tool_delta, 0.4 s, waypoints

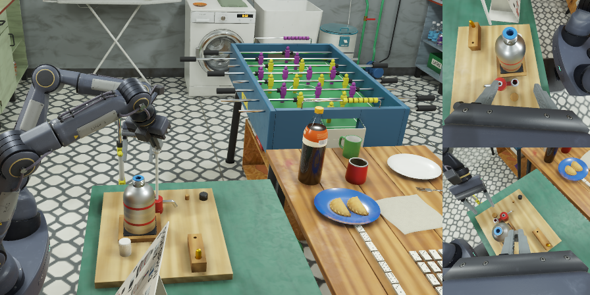R -155 664 1306, 19 85 50, 93 1 -37, 8. L -242 823 1499, -2 84 -54, -100 0 3, 76. Base. Camera 1041, 2 46 89, 100 -5 0

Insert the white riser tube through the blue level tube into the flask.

R511430453504500491497 L490502502497500556500 B500500500
